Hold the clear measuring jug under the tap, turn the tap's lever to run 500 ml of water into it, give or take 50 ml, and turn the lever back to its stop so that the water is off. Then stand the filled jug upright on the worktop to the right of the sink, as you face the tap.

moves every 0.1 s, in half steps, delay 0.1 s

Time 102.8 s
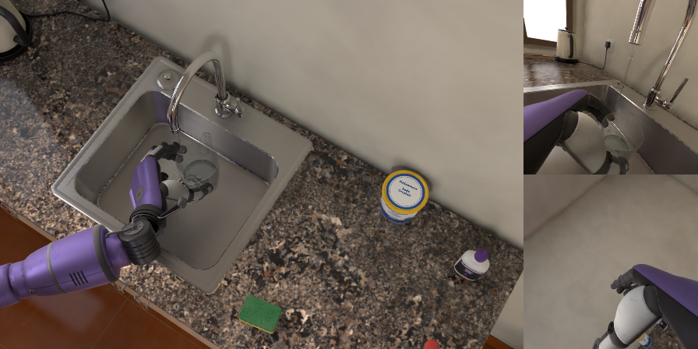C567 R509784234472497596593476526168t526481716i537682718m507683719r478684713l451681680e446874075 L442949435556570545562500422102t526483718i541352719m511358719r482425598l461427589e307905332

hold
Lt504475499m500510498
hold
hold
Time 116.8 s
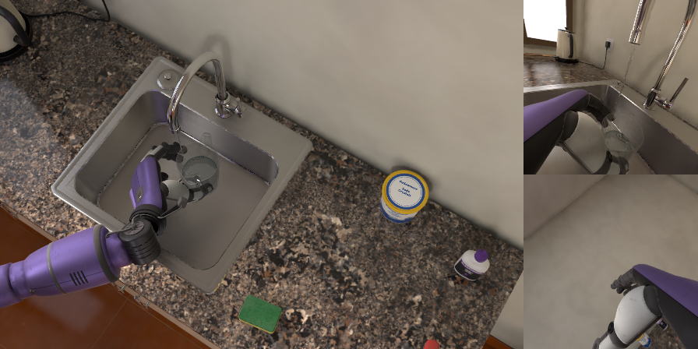C567 R509784234472497596593476526168t526481716i537682718m507683719r478684713l451681680e446874075 L442949435556570545562500422102t526483718i541352719m511358718r482425598l461427589e307905332

hold
hold
hold
hold
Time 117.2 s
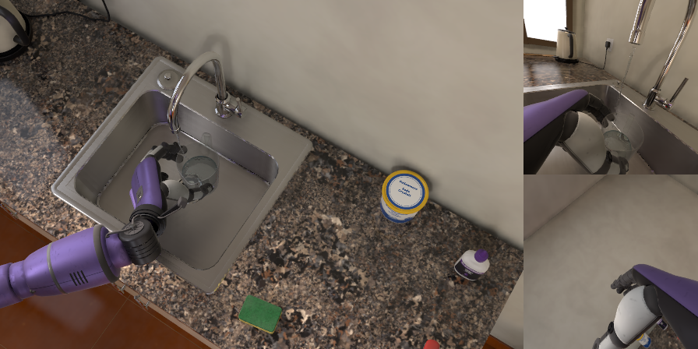C567 R509784234472497596593476526168t526481716i537682718m507683719r478684713l451681680e446874075 L442949435556570545562500422102t526483718i541352719m511358718r482425598l461427589e307905332

Lt505474498i498517499
hold
hold
L496504498
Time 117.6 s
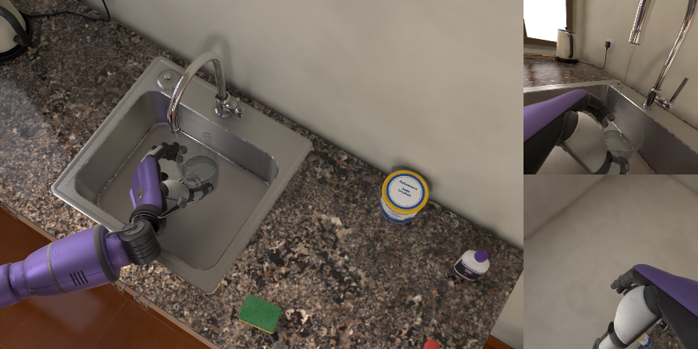C567 R509784234472497596593476526168t526481716i537682718m507683719r478684713l451681680e446874075 L442949435556570545562500422102t527483718i541352719m511358718r482425598l461427589e307905332

L496514498
L498518498
L498516498
L496510498
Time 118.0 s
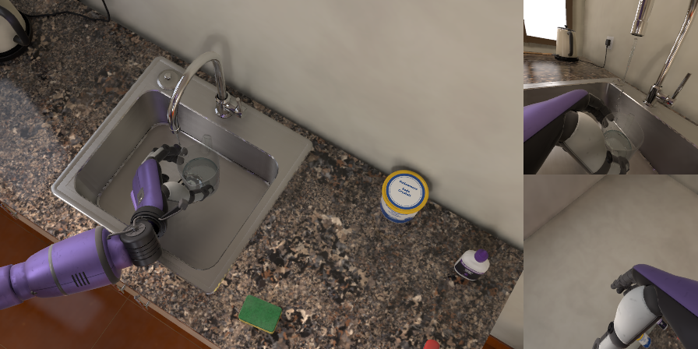C567 R509784234472497596593476526168t526481716i537682718m507683719r478684713l451681680e446874075 L442953435556570545562500422102t527484718i541352719m511358718r482425598l461427589e307906331

L496506498t502481499i499512500m501507499
L496500498t501494500i500504500m500502500
Lt500501500i500499500m500499500l500500501
Lt500502500i500498500m500498500l500500501
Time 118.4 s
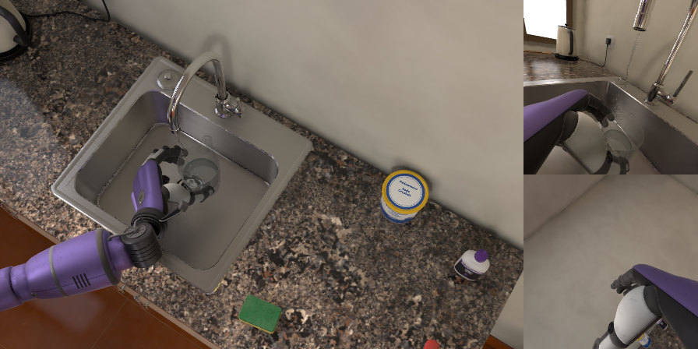C567 R509784234472497596593476526168t526481716i537682718m507683719r478684713l451681680e446874075 L442954435556569545562500422105t527485718i541351719m511357719r482425598l461427589e307906330

Lt500502500i500497500m500497500l501500500
Ll501500500
L494496498t500504500i500496500m500494500r500501502l501501501
L482480488t500510500i500490500m500486500r501505505l501503506e506500506
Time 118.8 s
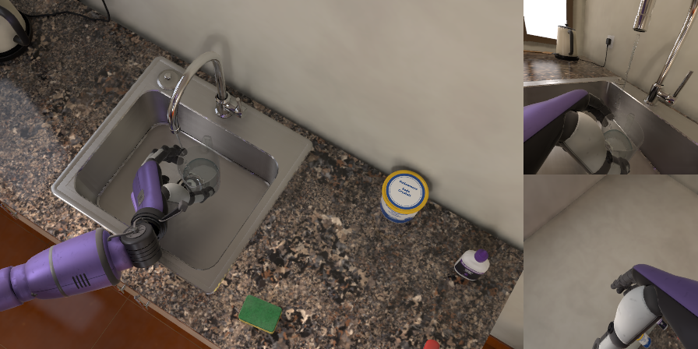C567 R509784234472497596593476526168t526481716i537682718m507683719r478684713l451681680e446874075 L442954435556569545562500422111t527487718i541347719m511353719r482426598l461427590e307906330

L468458474i500493500m500487501r500503510l502504509e490498500
L459438455t499505500r501501507l501501505e484498488
L463428441r500501504l501500503e488502480
L485428428502498498500r500500504l501500503e514510476
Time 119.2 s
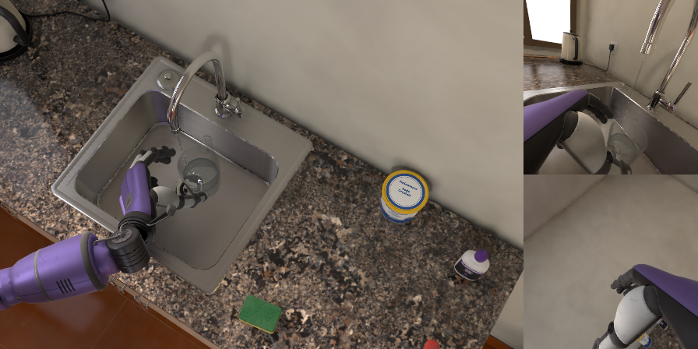C567 R509784234472496596593475527168t526481716i537682718m507683719r478684713l451681680e446874075 L434941425557569545562500422129t526496718i541340719m511341720r483429608l462430597e298905327

L515436424502496498500r500500504e546518471
L549446429504494496500r500500504l500500503e584526471
L575454441506494494500r500500504l500500503e610526478
L593460463506494494500r500500504e628522490
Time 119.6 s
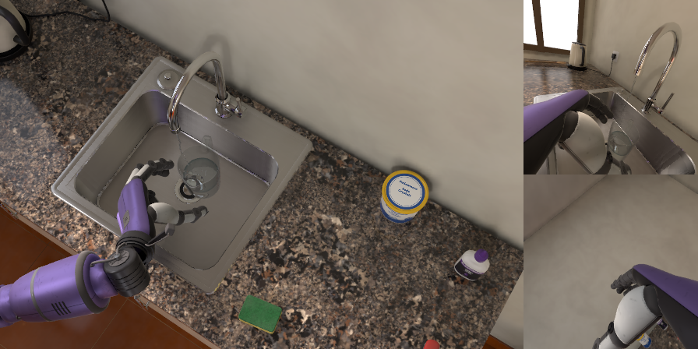C567 R509784234472496596593476526168t526481716i537682718m507683719r478684713l451681680e446874075 L443929411556566549565500424130t526496718i541340719m511340720r483430613l462431602e308908320

L600458488506496492500l501501502e636514502
L600458512504496492500e634506514
L593458533502498492500l501501501e626496524
L583454551502498492500e615486534
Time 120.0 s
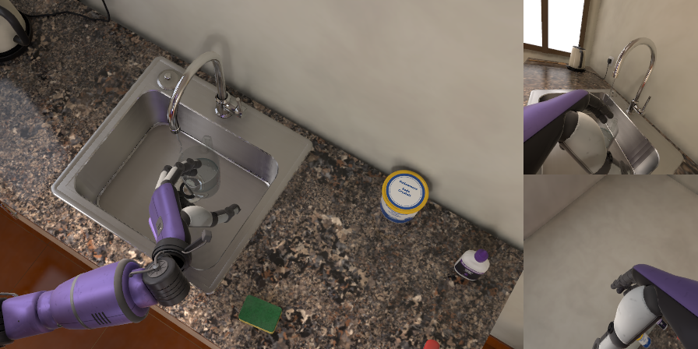C567 R509784234472497596593476526168t526481716i537682718m507683719r478684713l451681680e446874075 L465920413556561555569501428130t526496718i541340719m511340720r483430616l463432604e333910321

L571452563504498494500e603480540
L557450575504500494500e591478547
L545452583502500494500e579474551
L535458587e569470555
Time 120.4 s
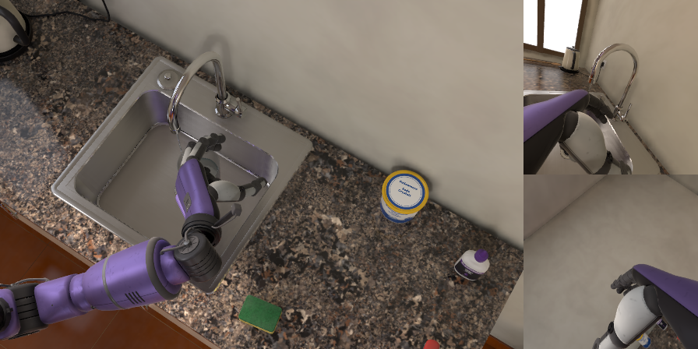C567 R509784234472497596593476526168t526481716i537682718m507683719r478684713l451681680e446874075 L479910430557558558572500430130t526496718i541340719m511340720r483430616l463432604e350906331

L529464590e561468553
L525480570e553474541
L519490548e544480527
L516496532502500498500e540482517
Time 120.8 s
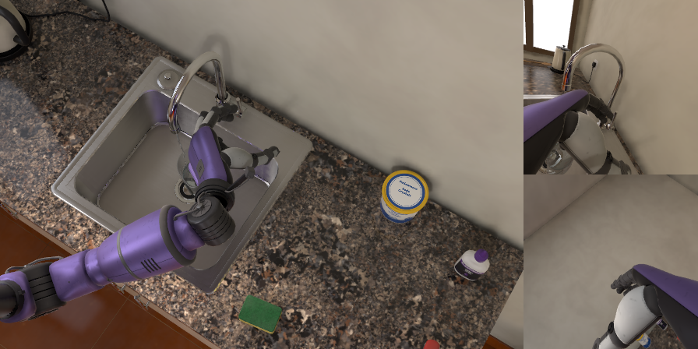C567 R509784234472497596593476526168t526481716i537682718m507683719r478684713l451681680e446874075 L485905445557558558571500430129t526496718i540340719m511340720r483430616l463432604e358901339

L516496526i502500500e538482515
L510498518
hold
Li502502501
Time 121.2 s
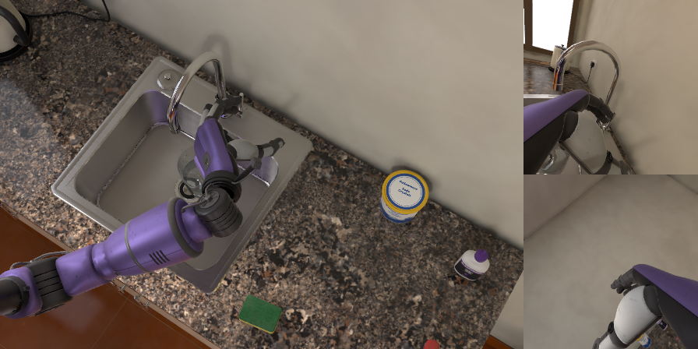C567 R509784234472497596593476526168t526481716i537682718m507683719r478684713l451681680e446874075 L487905449556557559573500431130t526496718i541338719m511340720r483430616l463432604e361900341

Li502502501
Li502503501
L504498506
L506498508i502504501
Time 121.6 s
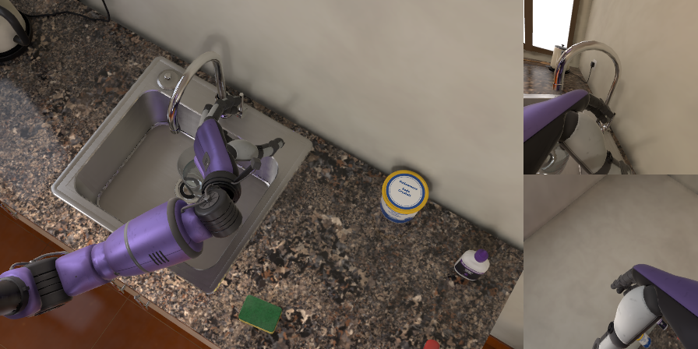C567 R509784234472496596593476526168t526481716i537682718m507683719r478684713l451681680e446874075 L487905449556557559573500431130t526496718i541339720m511340720r483430616l463432604e361900341

Li502503500
Li502503500
hold
hold
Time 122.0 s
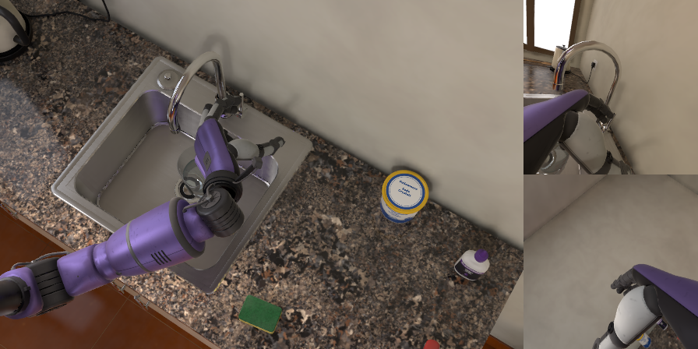C567 R509784234472496596593476526168t526481716i537682718m507683719r478684713l451681680e446874075 L487905449556557560573500432130t526496718i541340719m511340720r483430616l463432604e362900341

L494500488t500503500i503500501m500496500
L480504470i503499501
L461526455
L445550449i499499500e452522473
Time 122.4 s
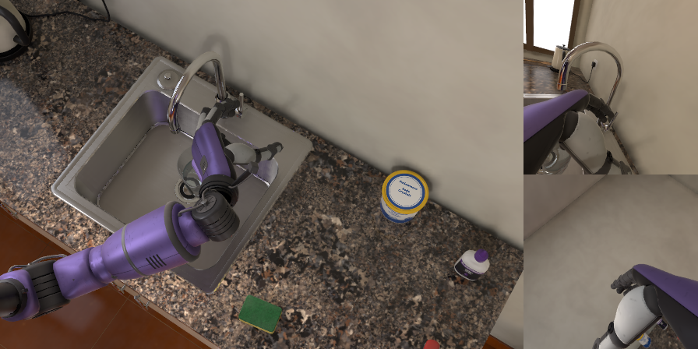C567 R509784234472496596593476527168t526481716i537682718m507683719r478684713l451681680e446874075 L483907444557558559572500430135t526499718i544338720m511337720r483430616l463432604e356902337

L439570455i498499500e444522473
L435580467500502500500i498499500e442518473
L428578475498504504500i499499500e436514481
L414562483494508508500e428508493
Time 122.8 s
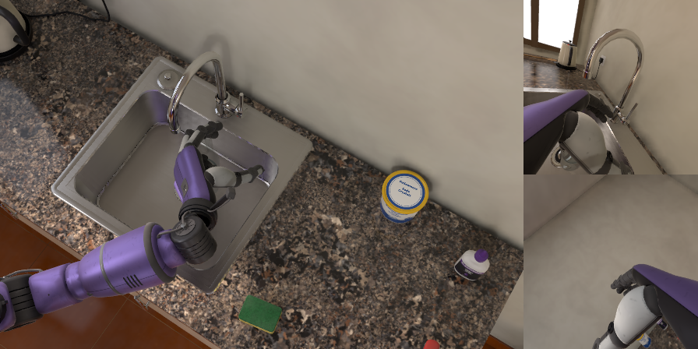C567 R509784234472496596593476526168t526481716i537682718m507683719r478684713l451681680e446874075 L470923435558558557570500429136t526499718i541337720m511337720r483430616l463432604e338907331

L402542495490510510500e422500507
L396528506488510512500e420492515
L404540507490510512500e428490515
L420562507492508510500e444492511
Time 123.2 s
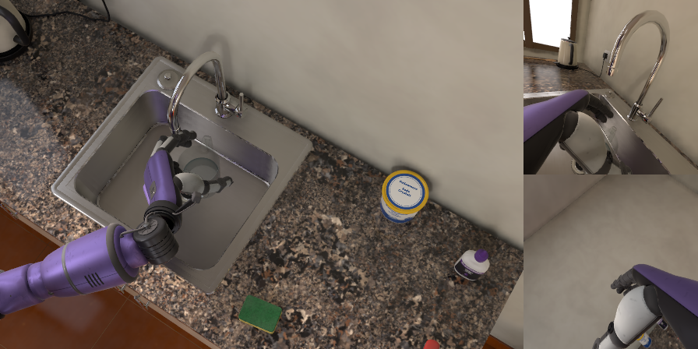C567 R509784234472496596593475527168t526481716i537682718m507683719r478684713l451681680e446873075 L449932434558566548564500423136t526499718i541337720m511337720r483430616l463432604e314906332

L452580509494504508500e480498504
L484582512e518504500
L504566512e542506499
L512544508t500498500i500501500m500504500e550506501
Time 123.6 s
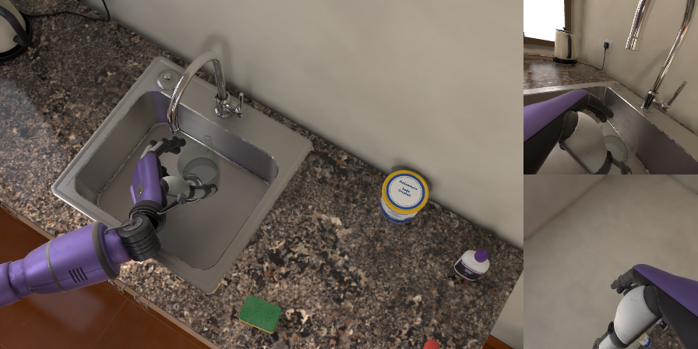C567 R509784234472497596593476526168t526481716i537682718m507683719r478684713l451681680e446874075 L444950437557569544562499421136t526499718i541337720m511336720r483430616l463432604e308905332

L514528504t500497500e552506503
L512522504i500502500
L508512504t500498500
hold
